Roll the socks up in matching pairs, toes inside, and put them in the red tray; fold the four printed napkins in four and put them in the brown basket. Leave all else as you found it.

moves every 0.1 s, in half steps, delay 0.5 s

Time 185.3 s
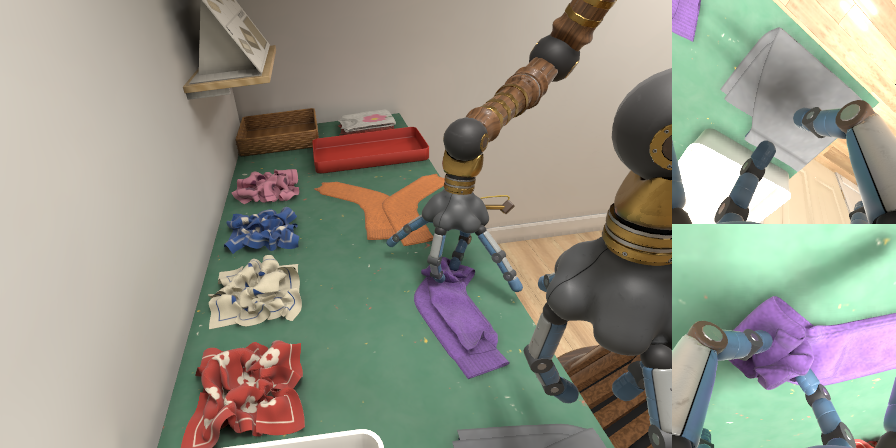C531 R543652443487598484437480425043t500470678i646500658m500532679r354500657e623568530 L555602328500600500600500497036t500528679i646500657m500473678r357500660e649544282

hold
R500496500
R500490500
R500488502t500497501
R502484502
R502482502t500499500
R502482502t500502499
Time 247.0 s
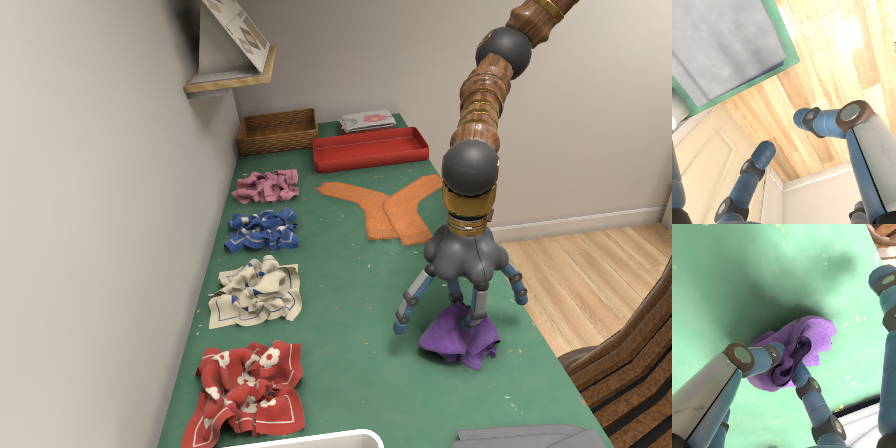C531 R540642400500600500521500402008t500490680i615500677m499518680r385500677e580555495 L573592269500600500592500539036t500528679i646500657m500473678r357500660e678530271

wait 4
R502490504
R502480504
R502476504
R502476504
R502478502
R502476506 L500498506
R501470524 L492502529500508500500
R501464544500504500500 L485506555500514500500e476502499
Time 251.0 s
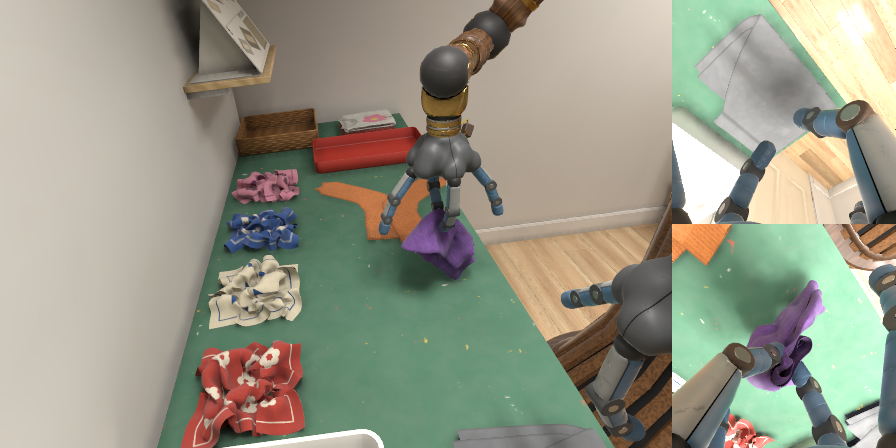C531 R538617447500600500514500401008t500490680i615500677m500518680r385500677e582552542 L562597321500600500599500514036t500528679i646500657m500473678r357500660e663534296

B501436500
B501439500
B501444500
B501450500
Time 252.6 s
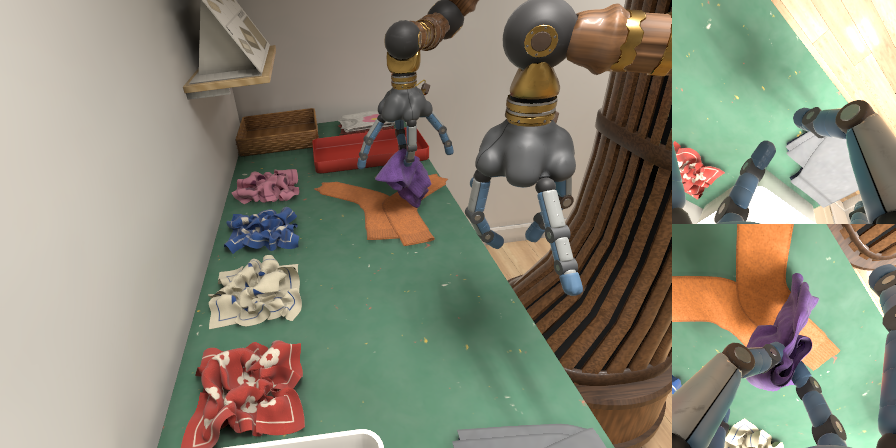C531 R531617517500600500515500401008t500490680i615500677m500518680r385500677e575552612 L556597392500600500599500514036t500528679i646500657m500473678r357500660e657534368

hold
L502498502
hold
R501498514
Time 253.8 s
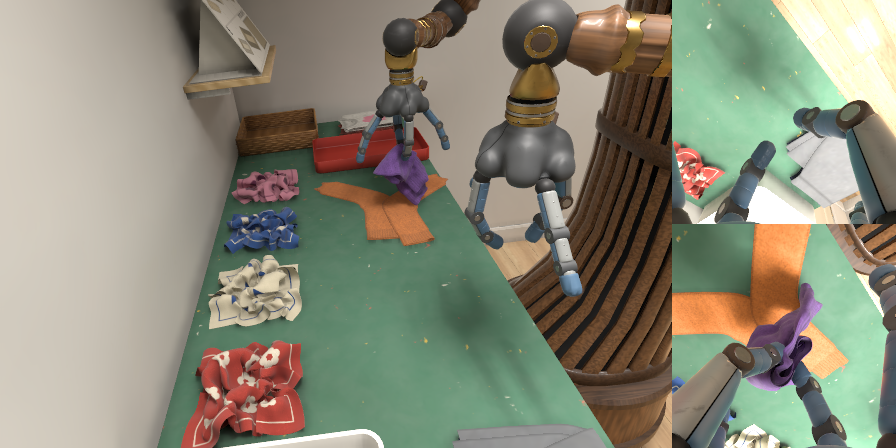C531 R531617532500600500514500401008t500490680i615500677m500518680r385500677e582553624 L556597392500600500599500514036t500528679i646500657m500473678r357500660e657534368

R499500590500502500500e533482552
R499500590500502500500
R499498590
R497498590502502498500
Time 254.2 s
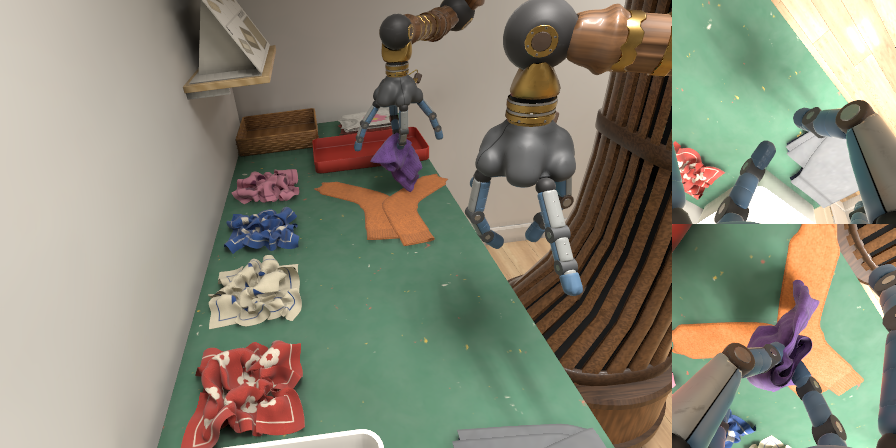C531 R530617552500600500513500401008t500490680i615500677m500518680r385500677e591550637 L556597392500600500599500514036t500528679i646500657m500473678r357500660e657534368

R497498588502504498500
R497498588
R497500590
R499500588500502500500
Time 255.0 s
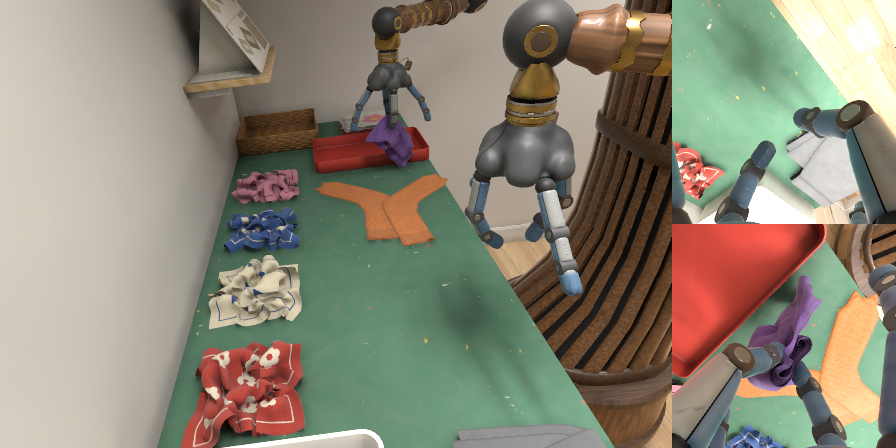C531 R529617591500600500510500401008t500490680i615500677m500518680r385500677e608542659 L556597392500600500599500514036t500528679i646500657m500473678r357500660e657534368

R497500588
R498498578500502500500
R501498544500502502500
hold
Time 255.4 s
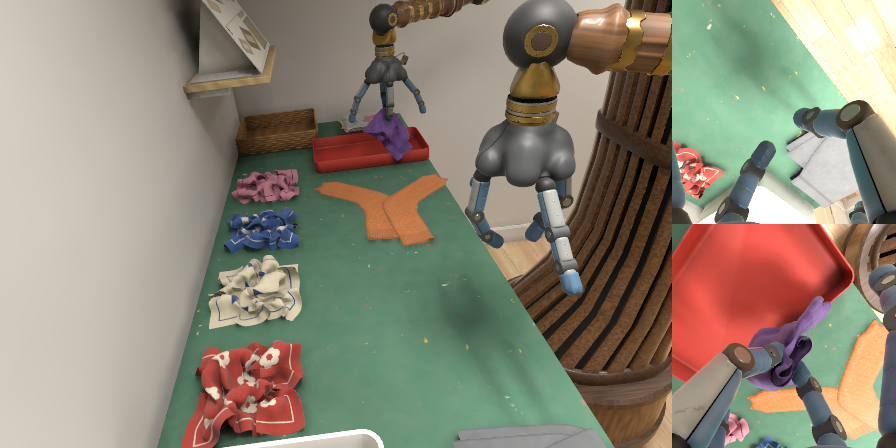C531 R528617610500600499509499400008t500490680i615500677m500518680r385500677e616537666 L556597393500600500599500514036t500528679i646500657m500473678r357500660e657534368

R502498500
hold
hold
hold
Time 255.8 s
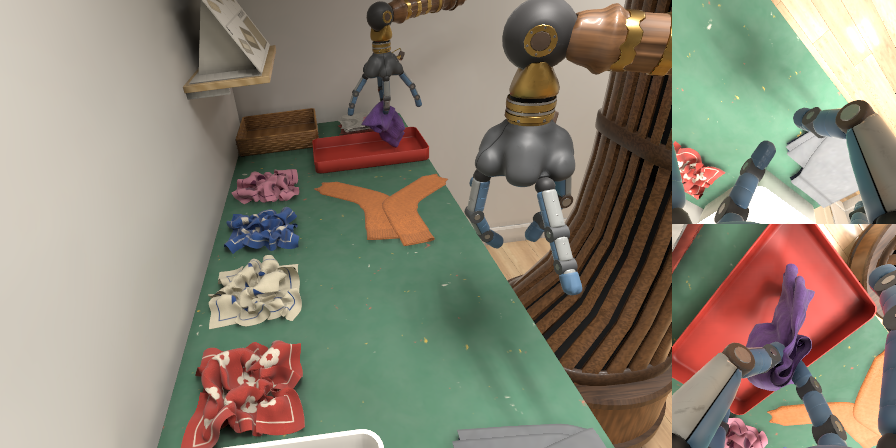C531 R528617626500600500507500400008t500490680i615500677m500518680r385500677e622534670 L556597393500600500599500514036t500528679i646500657m500473678r357500660e657534368

hold
hold
hold
hold
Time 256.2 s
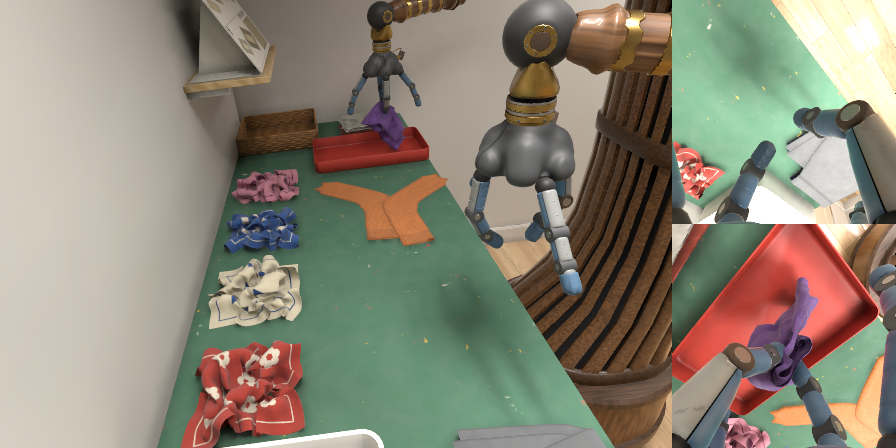C531 R528617626500600500507500400008t500490680i615500677m500518680r385500677e622534670 L556597393500600500599500514036t500528679i646500657m500473678r357500660e657534368

hold
hold
hold
hold
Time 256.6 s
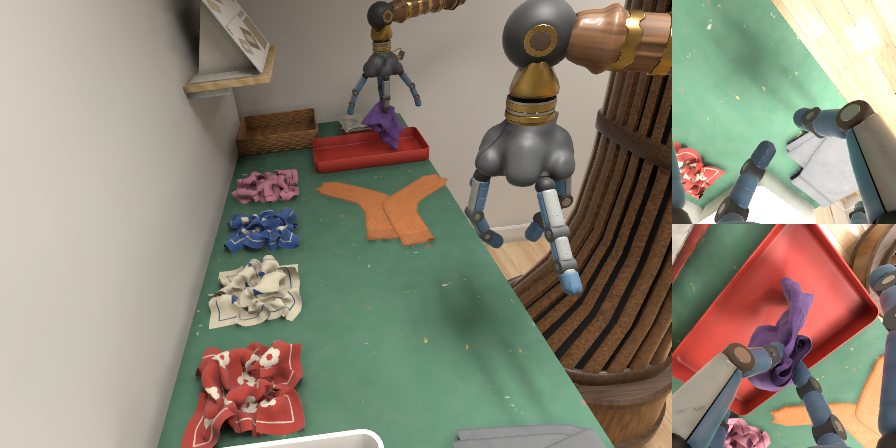C531 R528617626500600500507500400008t500490680i615500677m500518680r385500677e622534670 L556597393500600500599500514036t500528679i646500657m500473678r357500660e657534368

hold
hold
hold
hold
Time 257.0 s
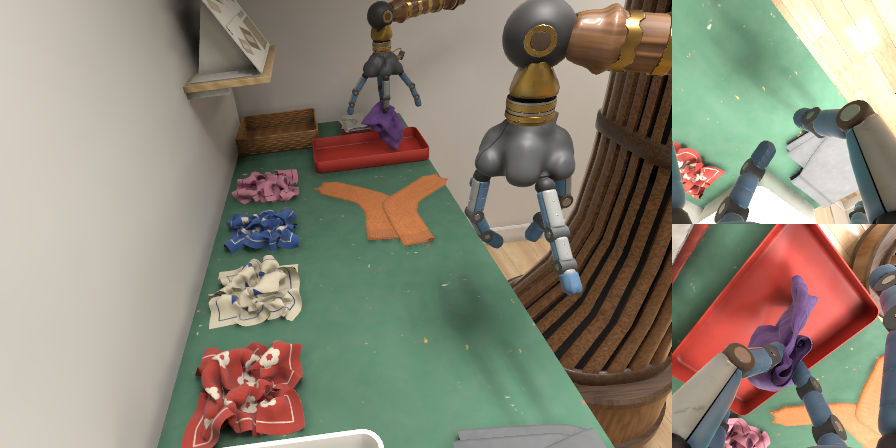C531 R528617626500600500507500400008t500490680i615500677m500518680r385500677e622534670 L556597393500600500599500514036t500528679i646500657m500473678r357500660e657534368

R502498500
hold
hold
R502500498500502500500
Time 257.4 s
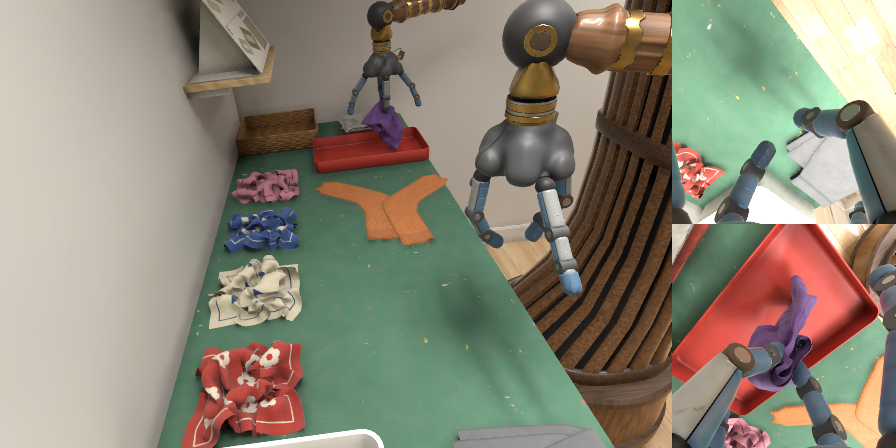C531 R528617626500600500507500400008t500490680i615500677m500518680r385500677e622534670 L556597393500600500599500514036t500528679i646500657m500473678r357500660e657534368

R501504490500514500500
R499508480500526500500
R499510474500530500500
R498510472500532500500
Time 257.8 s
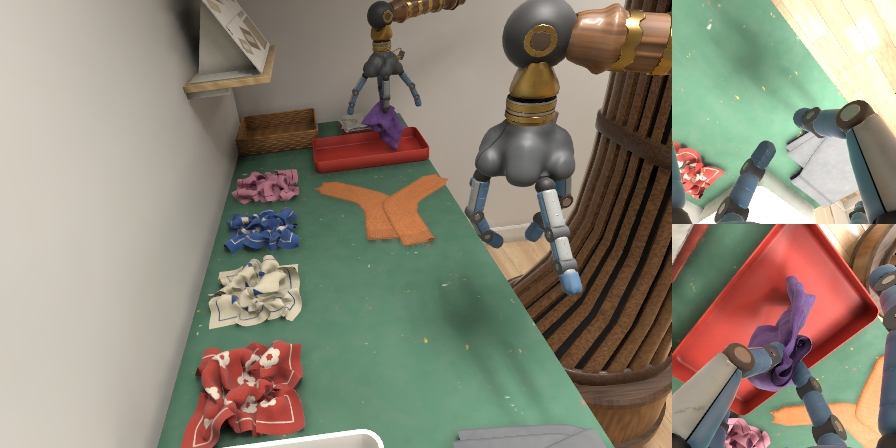C531 R528617626500600500507500400008t500490680i615500677m500518680r385500677e622534670 L556597393500600500599500514036t500528679i646500657m500473678r357500660e657534368

R499510474500532500500
R499510476500530500500
R499510476500530500500
R499510478500530502500
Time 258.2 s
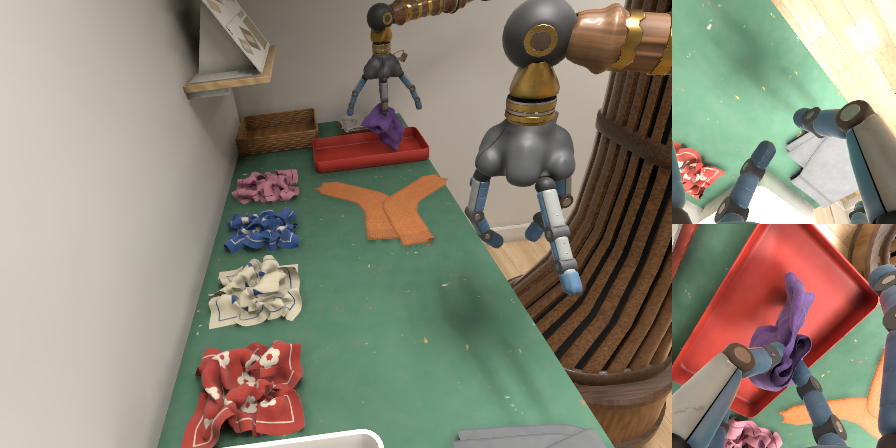C531 R527619622500600500491500400008t500490680i615500677m501518680r385500677e621538667 L556597393500600500599500514036t500528679i646500657m500473678r357500660e657534368

R501512488500518502500
R504514502
R505516510500500500500
R505516510
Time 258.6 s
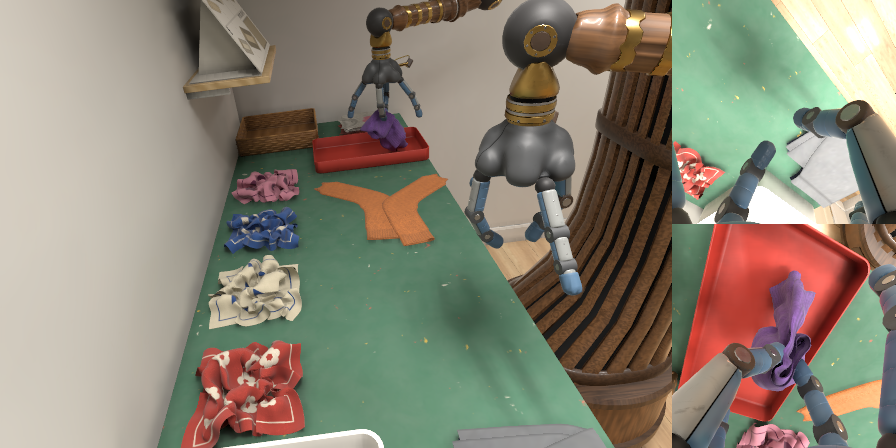C531 R526621616500600500467500405008t500490680i615500677m503518680r385500677e620544661 L556597393500600500599500514036t500528679i646500657m500473678r357500660e657534368

R505516510
R505516510
R505514510
R507514510
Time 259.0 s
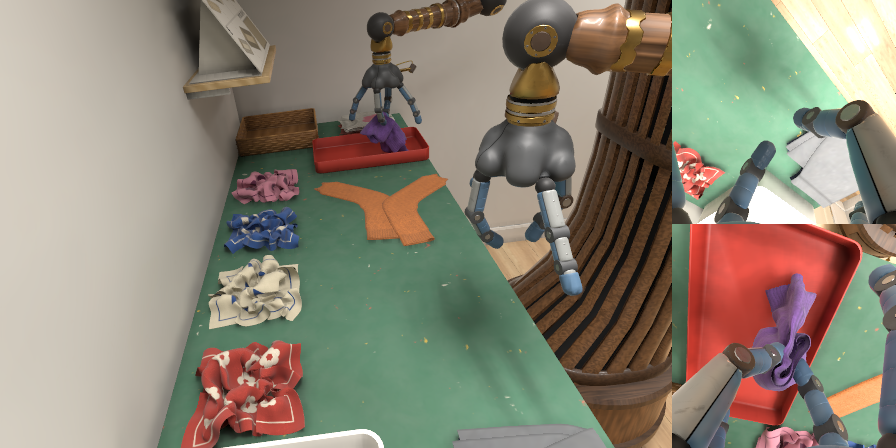C531 R527625615500600500460500409008t500490680i615500677m503518680r385500677e621547659 L556597393500600500599500514036t500528679i646500657m500473678r357500660e657534368

R507514512504500500500
R505512514506500500500
R505512516506500502500
R505512516508502502500
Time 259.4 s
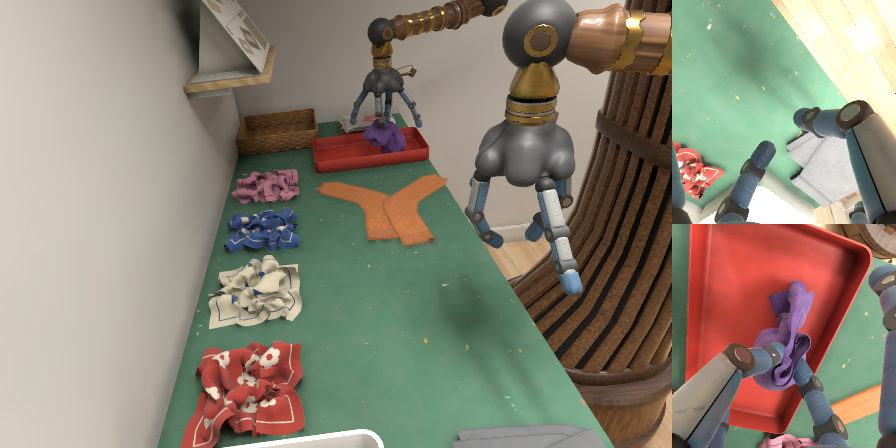C531 R527629617500600500460500408008t500490680i615500677m503518680r385500677e623548659 L556597393500600500599500514036t500528679i646500657m500473678r357500660e657534368

R507512516508502502500
R507512516508500502500
R505512516508500502500
R505512514508500500500
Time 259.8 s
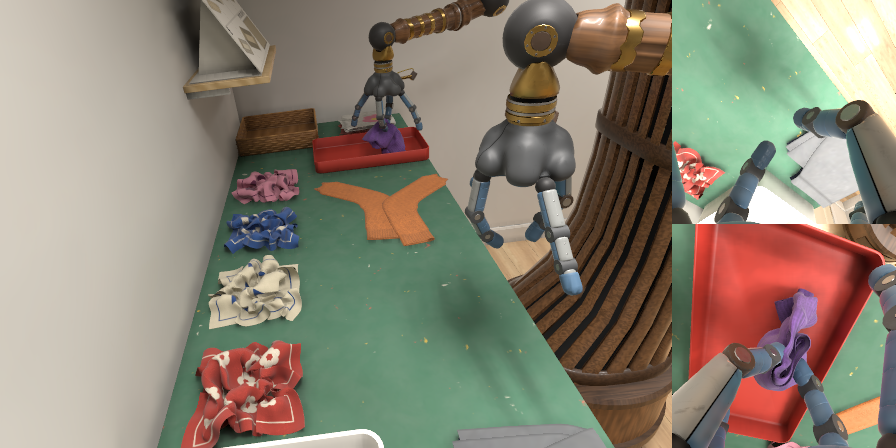C531 R528632620500600503460503408008t500490680i615500677m503517680r385500677e623548659 L556597393500600500599500514036t500528679i646500657m500473678r357500660e657534368

R505512514508500500500m497479488
R505512514506500502500
R505506510504500502500
hold
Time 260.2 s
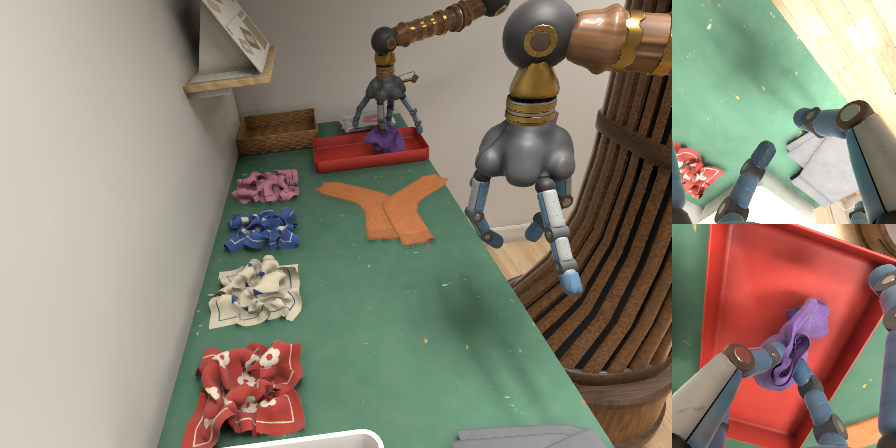C531 R529635624499600509459508409008t500490680i615500677m503517680r385500677e624548659 L556597393500600500599500514036t500528679i646500657m500473678r357500660e657534368

hold
hold
hold
hold
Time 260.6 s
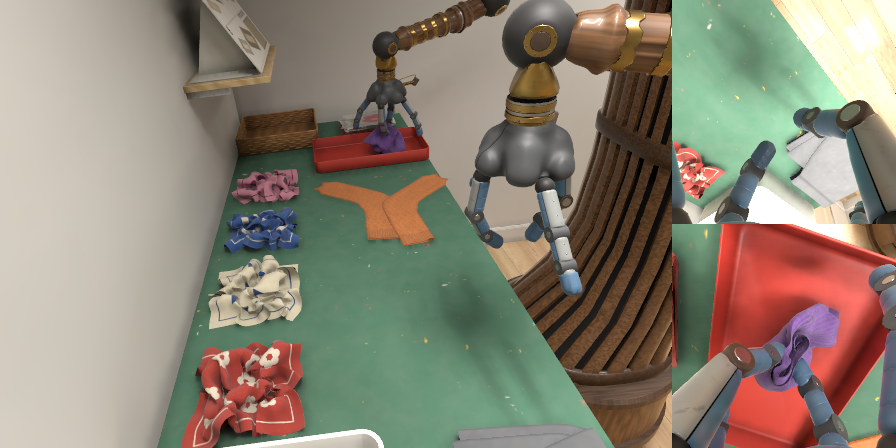C531 R530637627499599514459512409008t500490680i615500677m503517680r385500677e624548659 L556597393500600500599500514036t500528679i646500657m500473678r357500660e657534368

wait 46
R506504500504496500500
R510508497510494499500
R512508497512494501500
R512508497512494501500
R512508497512494501500
R512510495510492501500
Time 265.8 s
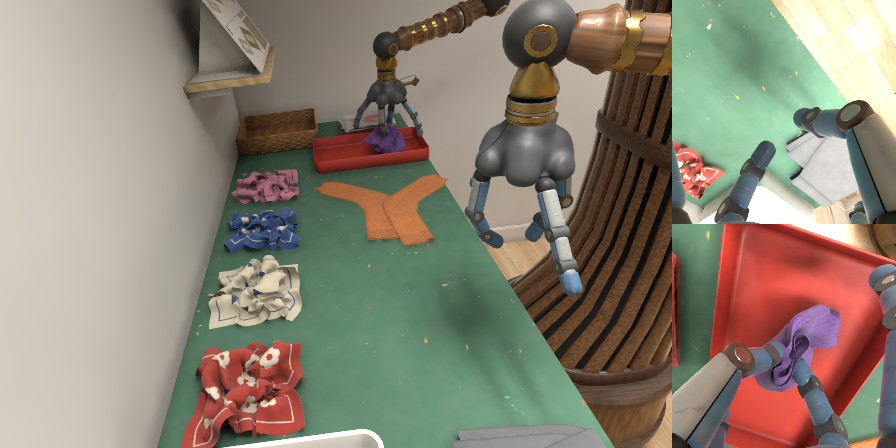C531 R530637627499599514460513409008t500490680i615500677m503517680r385500677e624548659 L556597393500600500599500514036t500528679i646500657m500473678r357500660e657534368

R512510497510492501500
R512508497512494499500
R510508495514494499500
R510510491514492499500
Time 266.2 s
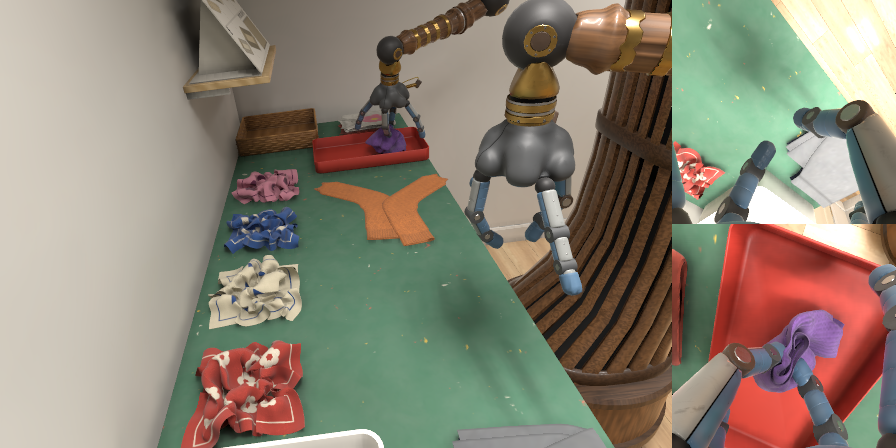C531 R532639626497597523464520409007t500490680i615500677m503517680r385500677e623547659 L556597393500600500599500514036t500528679i646500657m500473678r357500660e657534368

R510514493514492499500
R510514493516490501500
R510510493516490501500
R510508491514492499500t500512493m498485492
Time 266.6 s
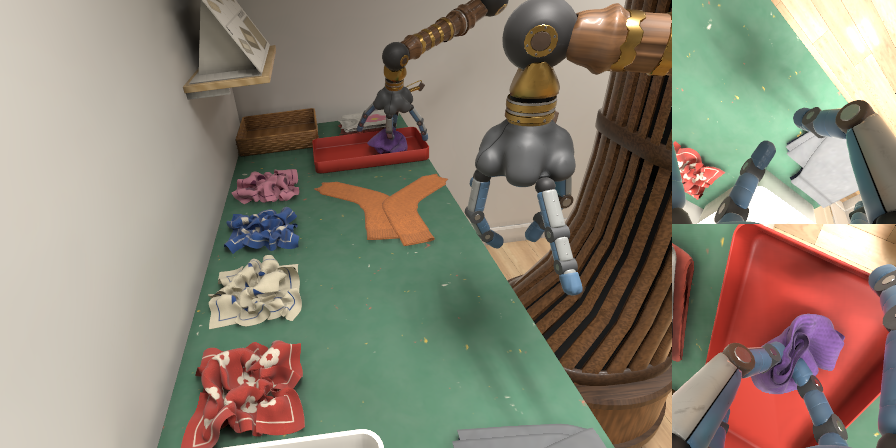C531 R534641626496595531469528409007t500490680i615500677m503517679r385500677e621547658 L556597393500600500599500514036t500528679i646500657m500473678r357500660e657534368

R512508491514492499500t500509495m498490495
R510508491514492499500i501500500r498500500
R506504496r498500499
Ri502500499r498500499
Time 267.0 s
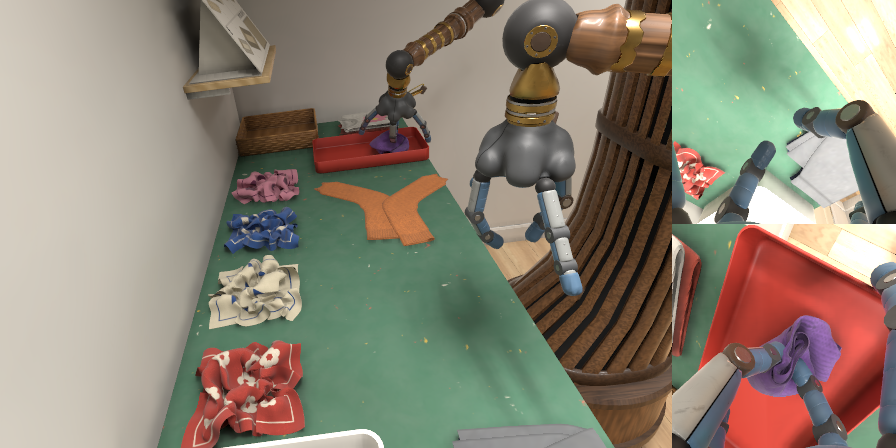C531 R536644624495591541476538411007t500489680i617500676m502516679r385500677e617548657 L556597393500600500599500514036t500528679i646500657m500473678r357500660e657534368

hold
Rr498500499
hold
R502500500i501500500
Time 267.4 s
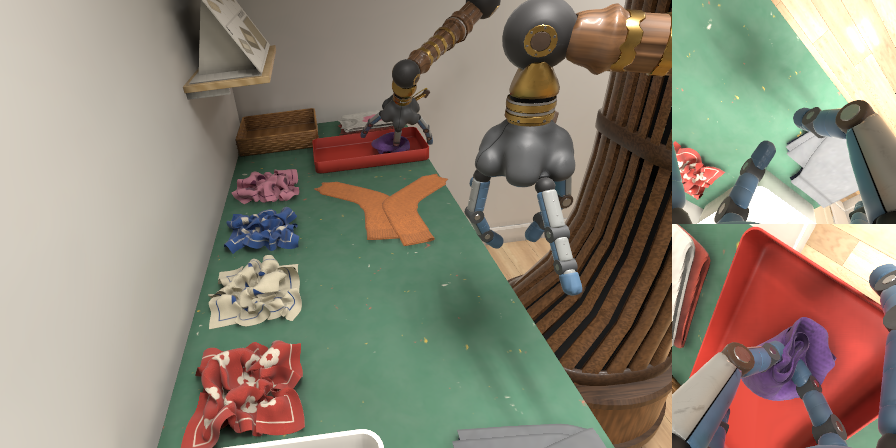C531 R537645623493587549481547414009t500489681i617500677m501517679r383500677e614548655 L556597393500600500599500514036t500528679i646500657m500473678r357500660e657534368

hold
R502500500492498498500t500502497i507500496m499496497r493500496
R502500498484496495500t500489499i517500490m499507499r483500490
R502500498480494495500t500481498i524500484m499514499r478500486
R502500496480494495500t500481499i519500487m499515500r480500486
R500500494480494495500t500488499i512500491r487500490
R500500492480496495500t500497500m500505501
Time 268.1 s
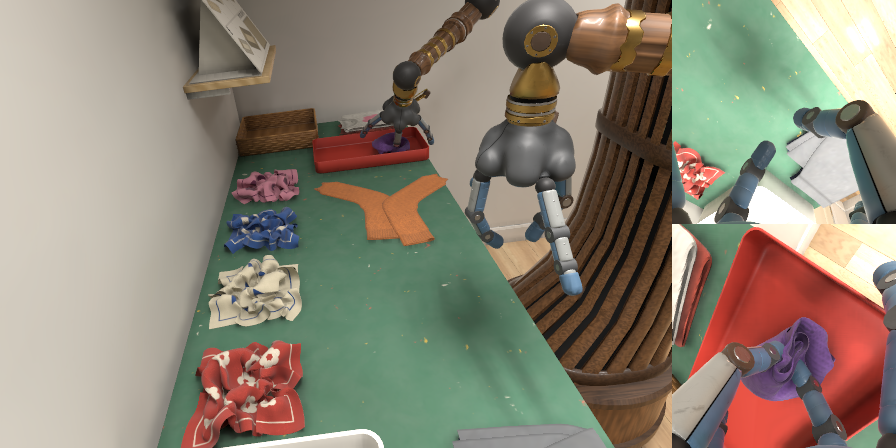C531 R537646622493587549481547414009t500488681i619500676m501517679r381500676e615548656 L556597392500600500599500514036t500528679i646500657m500473678r357500660e657534368

R502498492480496495500
R504498494480494495500
R504498494478494495500
R504498494478494497500
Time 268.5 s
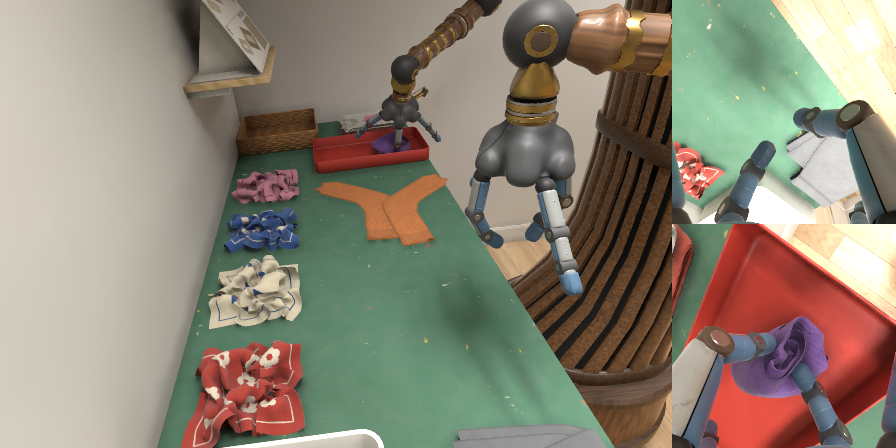C531 R537646621495593535487534407041t500469679i643500660m500529678r358500661e618546659 L556597393500600500599500514036t500528679i646500657m500473678r357500660e657534368

R502498494480494497500
R502496494480494497500i502500498
R502496494478496497500
R504496494478496497500
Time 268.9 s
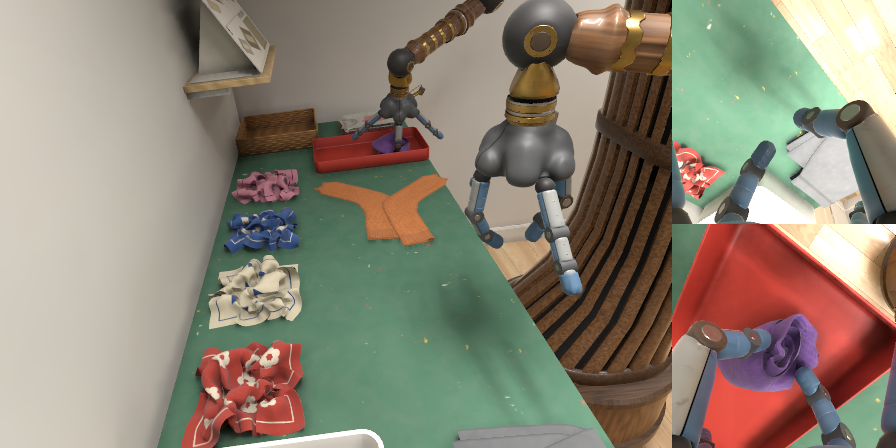C531 R537646618497598520492520402045t500468679i645500659m500532679r354500657e621545661 L556597393500600500599500514036t500528679i646500657m500473678r357500660e657534368

R504496494480494497500
R504494494482494497500
R504488498488496499500
R502480500
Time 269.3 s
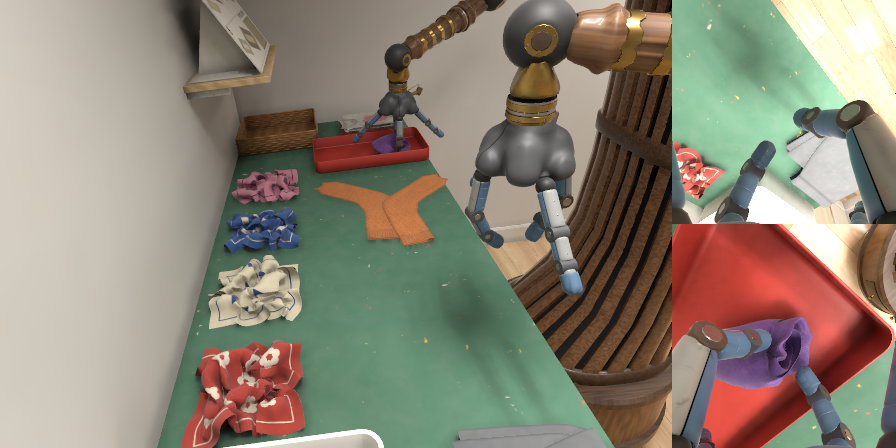C531 R538646616499600505496505400045t500468679i644500659m500532679r354500657e625543663 L556597393500600500599500514036t500528679i646500657m500473678r357500660e657534368

R502476500
R502476500
R502478500
R502478500
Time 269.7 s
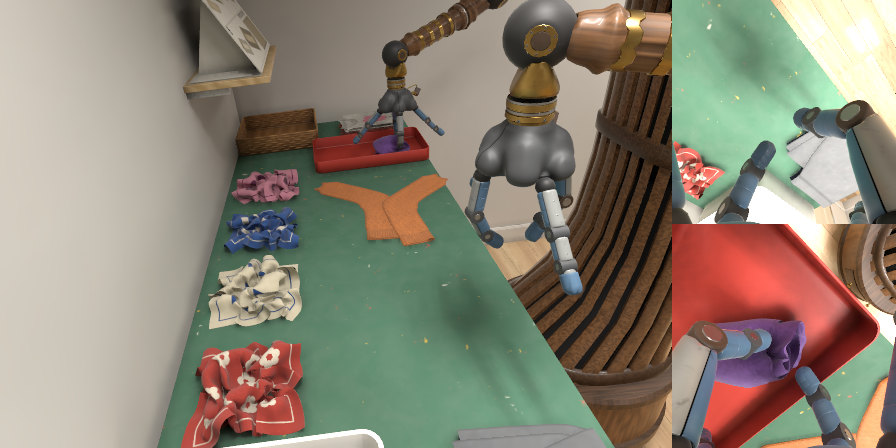C531 R538645614501600491500491400045t500468679i644500659m500532679r354500657e627542665 L556597393500600500599500514036t500528679i646500657m500473678r357500660e657534368

R502476500
R500474500500502500500
R492468498502508500500
R484458495506514500500
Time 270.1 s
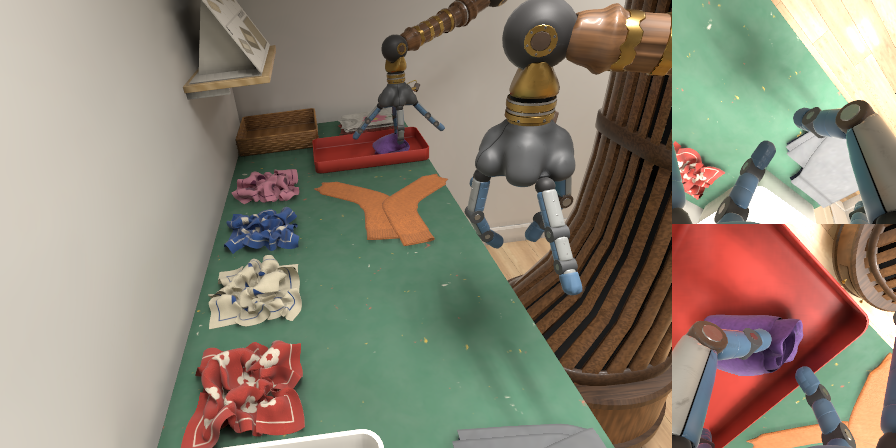C531 R538640614501599490501490401045t500468679i644500659m500532679r354500657e627541666 L556597393500600500599500514036t500528679i646500657m500473678r357500660e657534368

R479454491510518499500
R477454491510518499500
R479456491508518500500
R482458493508516502500
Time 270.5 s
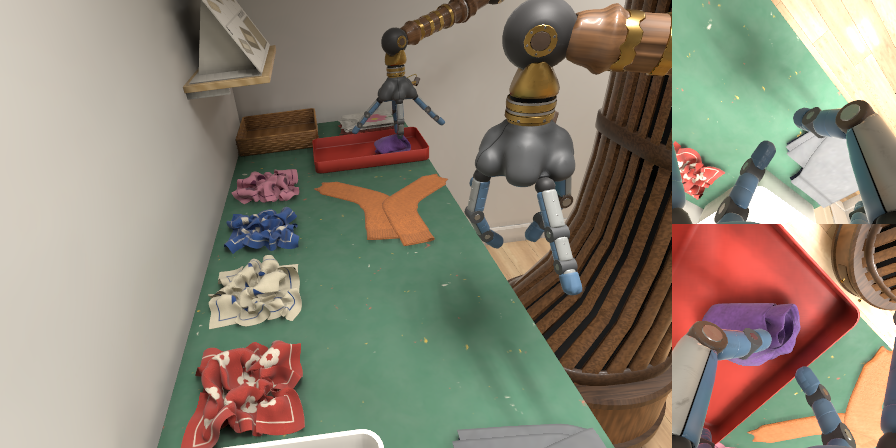C531 R538634614501600490499490400045t500468679i644500659m500532679r354500657e627539667 L556597393500600500599500514036t500528679i646500657m500473678r357500660e657534368

R490474495506510502500
R498490498
hold
R502500502
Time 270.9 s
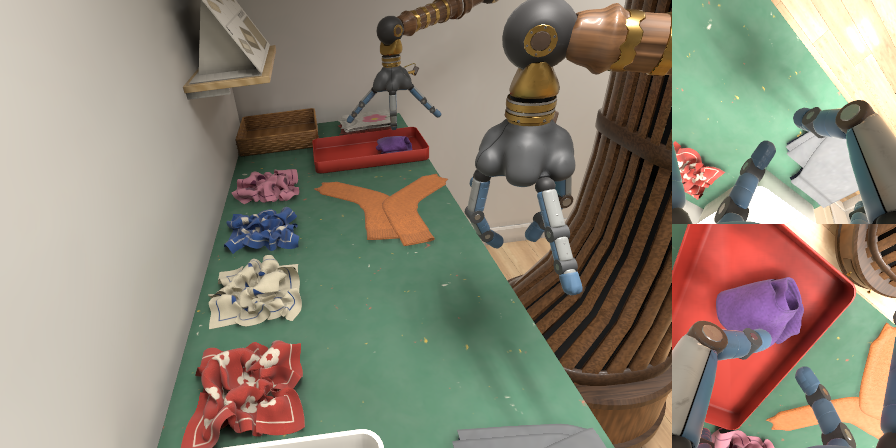C531 R533624613500600497486497401045t500468679i644500659m500532679r354500657e621538667 L556597393500600500599500514036t500528679i646500657m500473678r357500660e657534368

hold
hold
hold
R507508476500508500500 L490510531500494500500
